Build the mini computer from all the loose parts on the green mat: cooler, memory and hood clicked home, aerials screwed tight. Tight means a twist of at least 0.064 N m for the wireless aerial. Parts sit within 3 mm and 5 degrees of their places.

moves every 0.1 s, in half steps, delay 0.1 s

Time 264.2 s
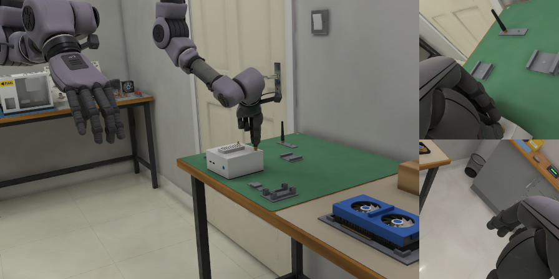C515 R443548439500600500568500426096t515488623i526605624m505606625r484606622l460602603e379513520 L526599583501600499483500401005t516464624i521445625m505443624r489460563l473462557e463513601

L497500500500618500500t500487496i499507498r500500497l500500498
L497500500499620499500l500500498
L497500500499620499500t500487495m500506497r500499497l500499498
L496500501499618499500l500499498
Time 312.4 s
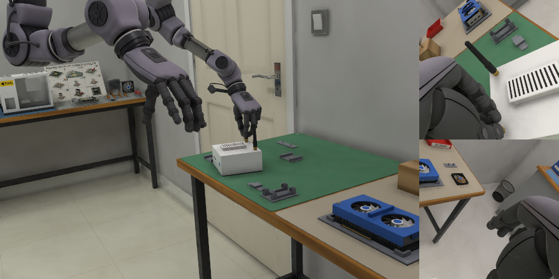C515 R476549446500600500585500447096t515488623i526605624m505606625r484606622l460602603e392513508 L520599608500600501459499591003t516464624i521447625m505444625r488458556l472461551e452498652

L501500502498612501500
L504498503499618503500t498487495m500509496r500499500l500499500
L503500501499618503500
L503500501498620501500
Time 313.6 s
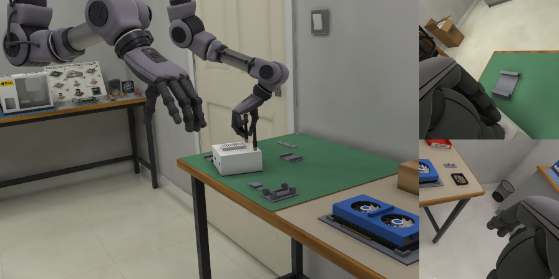C515 R476548446500600500585500447096t515488623i526605624m505606625r484606622l460602603e392513508 L520599609500600500598500480006t516466624i521446625m505443625r488457556l472460551e477513619

Lt499501500i500498500m500499500
Lt499504500i500496500m500496500
Li500496500m500496499
Li500496500
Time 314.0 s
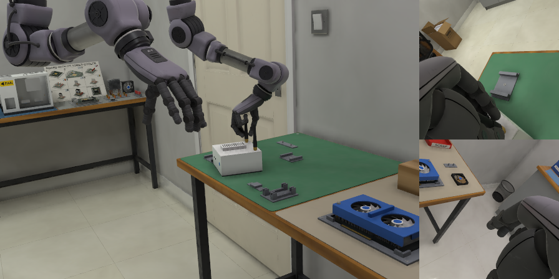C515 R476549446500600500585500447096t515488623i526605624m505606625r484606622l460602603e392513508 L520599609500600500598500479012t515468624i521443625m505441625r488457556l472460551e477513618

L500500500500494500500t500500499i500496500m500498500r500501503l500501503
L497500499500472500500t500499500i500496500r500502506l501502505
L497500499500444500500r500503507l501502506
L498500501500414500500r500502506
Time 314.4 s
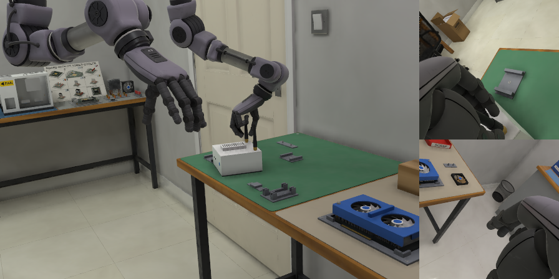C515 R476548446500600500585500447096t515488623i526605624m505606625r484606622l460602603e392513508 L520599608500600500599500488016t515469624i522439625m505438625r488458559l473461554e477513620

L498498501497394499500r500501504l500501503
L498498501497384499500
L497498499498382501500l500500502
L499500498498384501500r500500501l500500501
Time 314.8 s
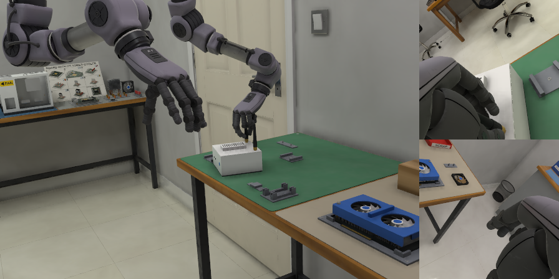C515 R476549446500600500585500447096t515488623i526605624m505606625r484606622l460602603e392513508 L520599609501600501576499564016t515469624i522438625m505438625r489460565l473463559e477508637

L499500498497380499500
L499500498497382499500
L497500499499382498500
L499500498499390498500
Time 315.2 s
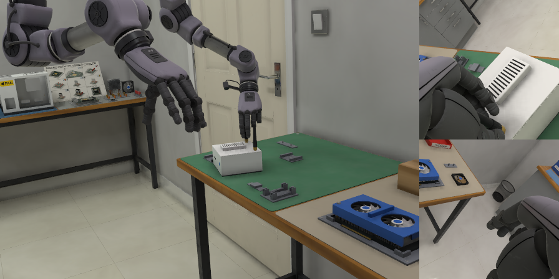C515 R476549446500600500585500447096t515488623i526605624m505606625r484606622l460602603e392513508 L520599608499600501500499600016t515469624i522438625m505438625r489460566l473462559e467500653

L499498498498396497500
L501498497498412497500
L501500497499424498500
L502500499501434497500
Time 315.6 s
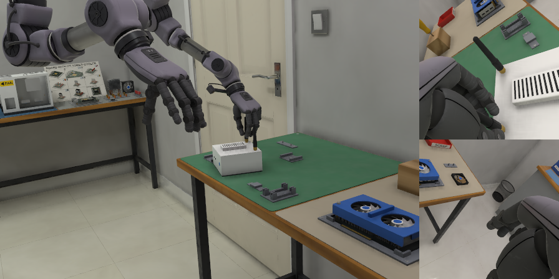C515 R476549446500600500585500447096t515488623i526605624m505606625r484606622l460602603e392513508 L520599608499600500435499576016t515469624i522438625m505438625r489460566l473462559e449499651

L500500500501438497500
L499500498501442497500
L501500497502446499500
L502500495502446499500
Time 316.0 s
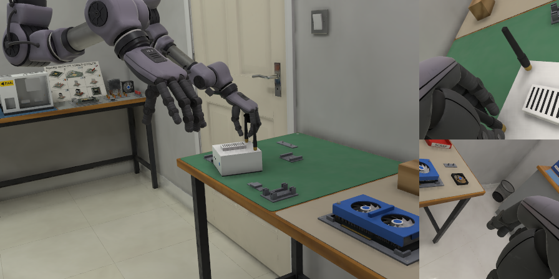C515 R476549446500600500585500447096t515488623i526605624m505606625r484606622l460602603e392513508 L520599608499600500408499540016t515469624i522438625m505438625r489460566l473462559e439501641

L501500497501444497500
L501500497499428498500
L503500501500408500500
L503500498500394500500
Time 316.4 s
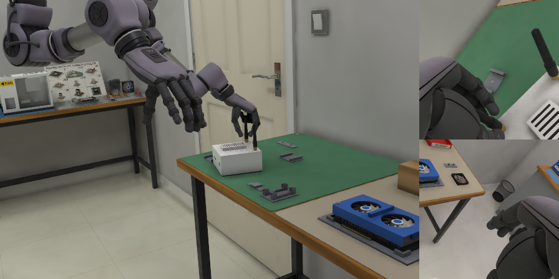C515 R476549446500600500585500447096t515488623i526605624m505606625r484606622l460602603e392513508 L520599608499600500400499492016t515469624i522438625m505438625r489460566l473462559e436503634

L504500500502388499500
L503500501502382499500
L503498501500384500500i500499500
L501500502501382502500t500496500i500503500m500504500
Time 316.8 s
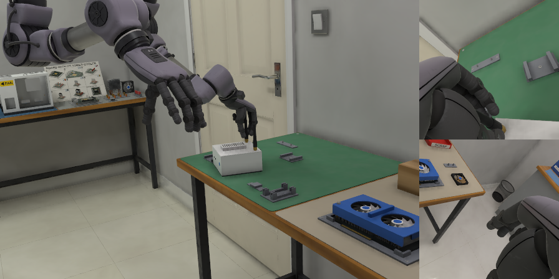C515 R476548446500600500585500447096t515488623i526605624m505606625r484606622l460602603e392513508 L521599608501600499439500421016t515469624i522438625m505438625r489460566l473462559e439508618

L499500503501382502500m500505500
L500500500501382502500t500496500m500505500
L498500501499382503500t500496500i500504500m500505500
L501498502500400504500t500501500m500505500
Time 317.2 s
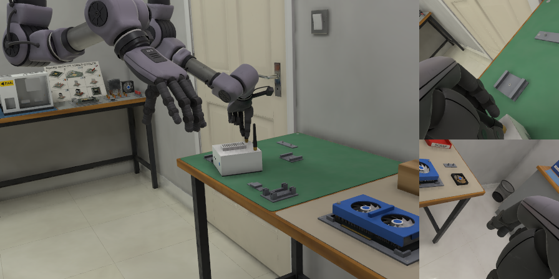C515 R476548446500600500585500447096t515488623i526605624m505606625r484606622l460602603e392513508 L521599608502600500521499402009t515466624i522440625m505443625r489460566l473462559e455513608

L499498503500426504500i500504500m500501500
L500500500499472503500i500504500m500499499
L502502499499522503500i500504500
L499502498499568503500
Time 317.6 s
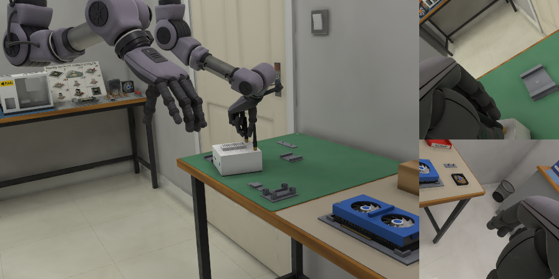C515 R476549446500600500585500447096t515488623i526605624m505606625r484606622l460602603e392513508 L521598609501600500556500417009t515467624i521444625m505443625r489460566l473462559e466514608

L501500497498600501500t501494499i500502499m500504499r500500499
L498500497500614500500t501488497i500504498m500507498r500500497l500500498
L498500497499616498500t501483495i499507497m500509497
L498500497499618498500r500500497l500500497
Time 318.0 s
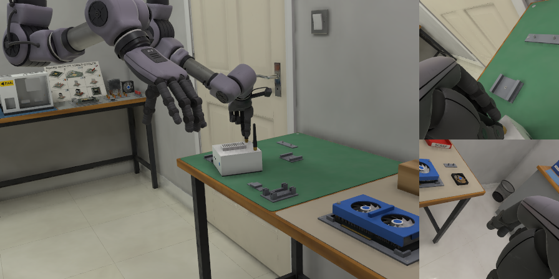C515 R476548446500600500585500447096t515488623i526605624m505606625r484606622l460602603e392513508 L521598608500600500488500401005t516465624i521445625m505445625r489460564l473462558e453513608

L499500498499618498500i499509497m500508496r500500497
L499500498499618498500l500500498
L496500497499616498500r500500497l500500498
L496500497498614501500
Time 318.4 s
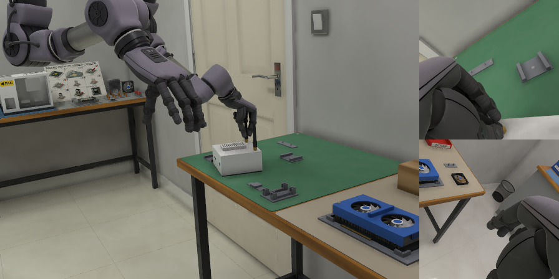C515 R476549446500600500585500447096t515488623i526605624m505606625r484606622l460602603e392513508 L521599608500600500423500436004t516464624i521446625m505445625r489460561l473462556e438508620

L496500497498610501500r500499497l500500498
L497500499497594499500
L497500499497574499500i499507497m500509496r500499498l500499498
L498500501497556499500
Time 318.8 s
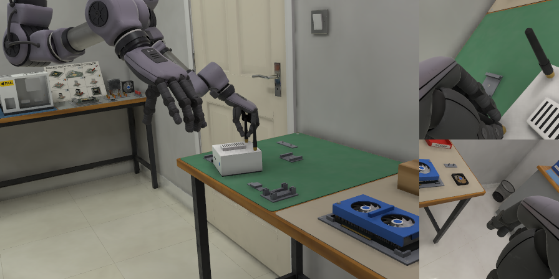C515 R476549446500600500585500447096t515488623i526605624m505606625r484606622l460602603e392513508 L520599608500600501401500516004t515464624i521446625m505445625r488459558l473462554e437502635

L498500501500550500500r500499499l500499498
L498500501500550500500
L498500501500556500500t500488496i500506498m500508497r500499499l500499499
L498500501501562502500t500490497m500507497r500499499
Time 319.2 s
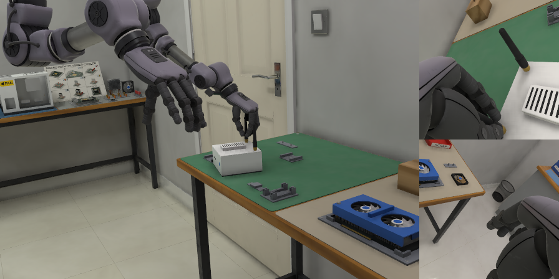C515 R476548446500600500585500447096t515488623i526605624m505606625r484606622l460602603e392513508 L520599608500600500412500548004t515464624i521446625m505445625r488458557l473461552e439501641

L498500501501566502500t500488496l500499499
L498500501501572502500t500486495i499508497m500509496
L497502502498586501500
L499502503499596503500l500499500
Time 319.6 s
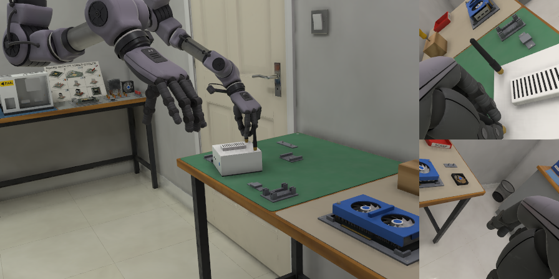C515 R476549446500600500585500447096t515488623i526605624m505606625r484606622l460602603e392513508 L520599608501600501451499587004t515464624i521446625m505445625r488457556l472460551e450499651

L499500503499608503500t501485495
L499500503499614503500
L499500503499618503500
L499500503501618502500
